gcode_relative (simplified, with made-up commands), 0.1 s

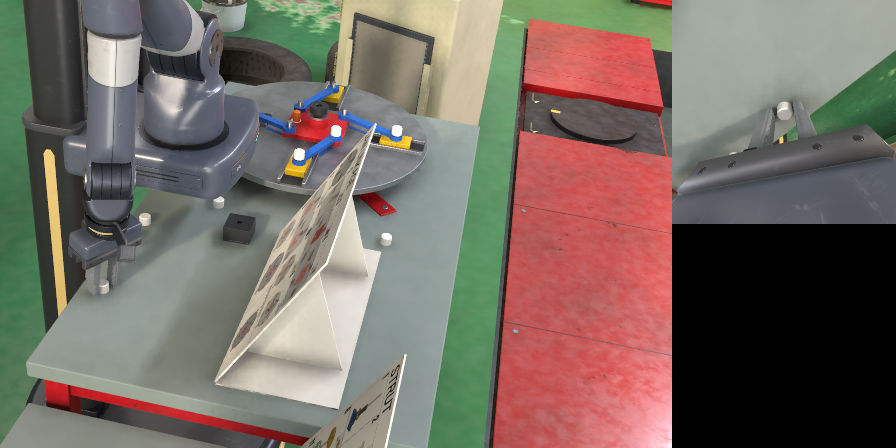R 16 -289 17, -12 7 -99, -51 -86 0, 29. Base. Camera 546 -1459 1011, -11 82 -56, 98 19 9

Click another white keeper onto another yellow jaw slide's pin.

G91 G1 X0.0 Y0.0 Z0.0 A0.0 B0.0 C0.0 S0.0
